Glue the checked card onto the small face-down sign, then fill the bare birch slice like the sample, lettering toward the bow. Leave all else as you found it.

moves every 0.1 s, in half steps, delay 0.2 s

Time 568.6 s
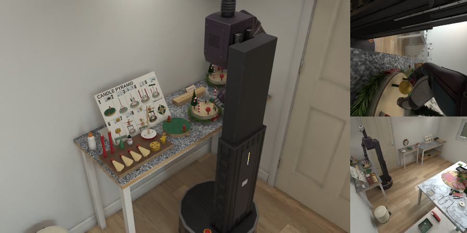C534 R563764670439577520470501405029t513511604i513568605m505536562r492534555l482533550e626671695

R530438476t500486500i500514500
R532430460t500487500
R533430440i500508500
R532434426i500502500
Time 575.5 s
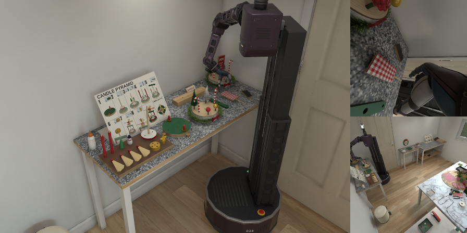C534 R584760724516578439596501527050t513497604i513582605m505536562r492534555l482533550e574660747

R494534544504460501500
R495536538504462501500
R498536530502464500500e478534467
R499530520502472500500
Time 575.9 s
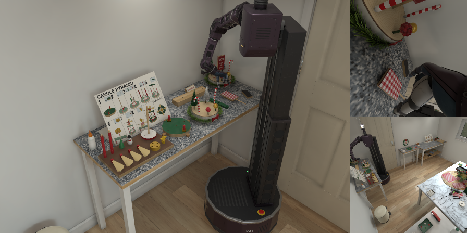C534 R583766734532578447585500552050t513497604i513582605m505536562r492534555l482533550e570666742

R501520510502482500500
R501510504502492500500
R502504500
hold
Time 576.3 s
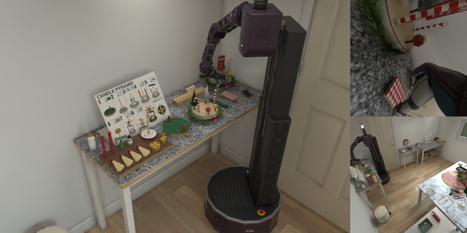C534 R583772738541579454575500566050t513497604i513582605m505536562r492534555l482533550e567672737

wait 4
R500498498
hold
hold
R503504496500498500500
R505512493
R510522489500498500500
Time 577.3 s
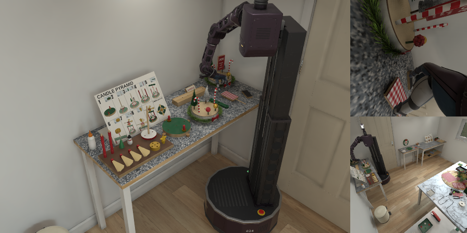C534 R583772738541579454575500566050t513497604i513582605m505536562r492534555l482533550e567673736

R510528487500498502500
R510530487
R506528489500498500500
R505522491
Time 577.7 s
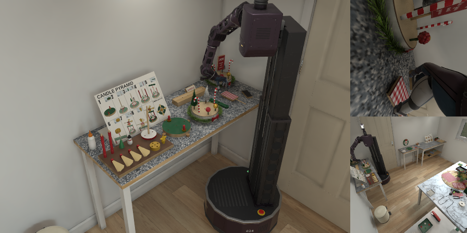C534 R585776737541579454574500567050t513497604i513582605m505536562r492534555l482533550e567676734

R503516494
hold
hold
hold
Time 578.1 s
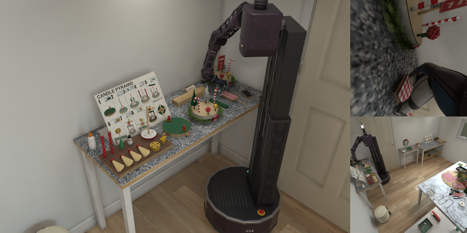C534 R586781736542579454574500568050t513497604i513582605m505536562r492534555l482533550e568682729

Rt500506500i500495500
hold
Ri500495500
Rt500505500i500495500
Rt500505500i500495500
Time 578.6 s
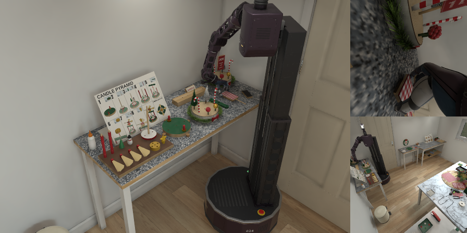C534 R586781736542579455574500568042t513502604i513577605m505536562r492534555l482533550e568682729

Rt500505500i500495500
Rt500499500i499500500
Rt500507500i500493500m500500499r500500499l500500499
Rt500515499i501484499m500500497r500500497l500500498
Rt501522498i502478498
Rm500500497l501500498
Rt501523497i502478497m500500497r500500498l501500498
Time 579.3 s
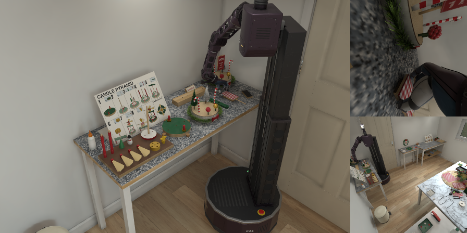C534 R586781736542579455574500568036t513506604i512572605m505537560r492534554l482533549e568682729

Rr500500498
Rm500500497r500500498l500500498
Ri502478497r500500498l500500498
R500498498
R500490498m500500498r500500498l500500498
R500478498
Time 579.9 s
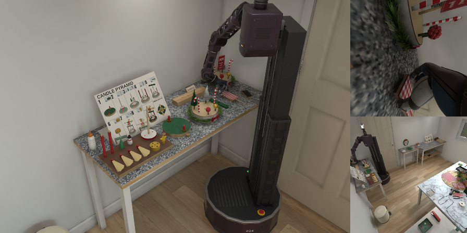C534 R586781736542579455574500568035t512507605i513571605m505537556r492534550l482533545e568681729

R500460498
R501444496500504500500t502523497m500501499r500501499l500501499
R497430492504508501500
R496422485508514501500
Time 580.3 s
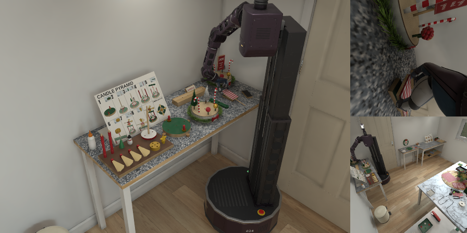C534 R586776735541579455574500568035t512507605i513571606m505537554r492534549l482533544e568677733

R491420477512524504500
R488420470514530504500m500500499r499501499l500501499
R486428468516534502500
R486434468516536502500
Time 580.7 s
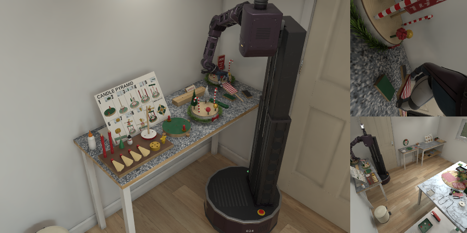C534 R584759732533583456583497556035t513507605i513571606m505538553r492535548l482534543e570659746

R486440468516536502500
R487446466516536500500
R487450466516536498500
R484452468516536498500
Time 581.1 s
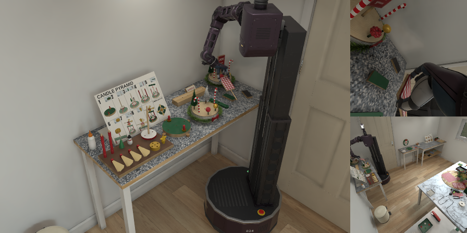C534 R580747726521589459594494534035t513507605i513571606m505537552r491535547l482535543e574650751

R484454470514536498500
R484456470514536498500
R486458470515536496500
R484460468515536496500
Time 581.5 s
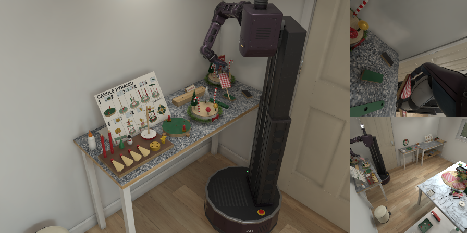C534 R577738720512593465599490508035t513507605i513571606m505537552r491535547l482535543e577644754

R484462468515536494500
R484464468515536494500
R482466471513536492500
R484468472513536492500
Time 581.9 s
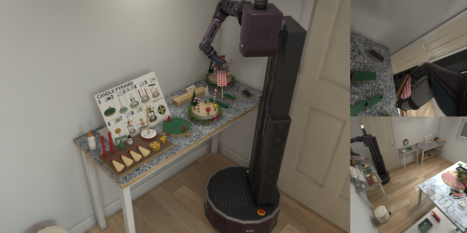C534 R574731715508596472598487485035t513507605i513571606m505537552r491535547l482535543e579642755

R484468470513538492500
R482470469513538492500
R482472471512536489500
R482474471510536487500
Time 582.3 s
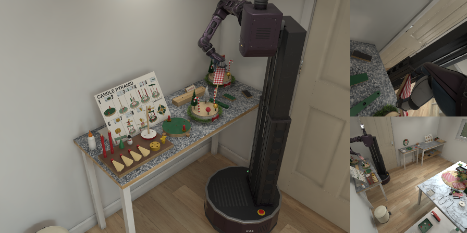C534 R570724709507598480589485457035t513507605i513571606m505537552r491535547l482535543e581639755

R484476472510536487500
R482478471512536487500
R482478471512534486500
R482480471510534485500
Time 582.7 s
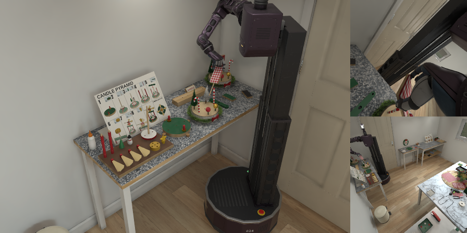C534 R567720705511598485576482438035t513507605i513571606m505537552r491535547l482535543e581638756

R482484471508536485500
R481486473508536485500
R481486473508534483500
R481488473508534483500
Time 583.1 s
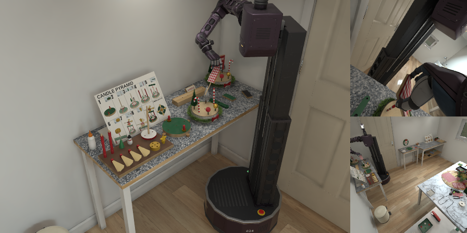C534 R564716700518598488556480420035t513507605i513571606m505537552r491535547l482535543e580638755

R481490473508534483500
R481492475506534483500e490496499
R481494475507534481500
R481496475507534481500
